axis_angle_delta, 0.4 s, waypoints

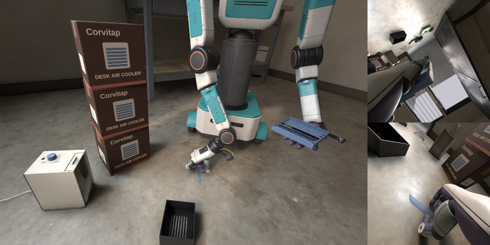R 335 -94 -2, 1 -2 -100, 31 -95 2, 11, tips 18 26 104, 17 69 105, 6 36 87, -9 31 78, -18 33 71. L 358 254 338, 47 -20 86, -62 62 48, 26, tips 56 -104 74, 27 -141 91, 5 -150 97, -18 -142 93, -40 -121 80. Camera 919 -44 575, -85 -19 -49, -24 97 5

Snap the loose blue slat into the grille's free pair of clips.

right position: 0.0 0.0 -0.2; rotation: 0.03 0.97 0.22 0.2; gripper: 1.2; thumb: 0.0 0.0 0.0; index: 0.0 0.0 0.0; middle: 0.0 -0.1 -0.1; ring: 0.0 0.0 0.0; little: 0.0 0.0 0.1
left position: 0.0 0.0 0.0; gripper: 2.6; thumb: 0.0 0.0 0.0; index: 0.0 0.0 0.1; middle: 0.0 0.0 0.0; ring: 0.0 0.1 0.0; little: 0.0 0.0 0.0
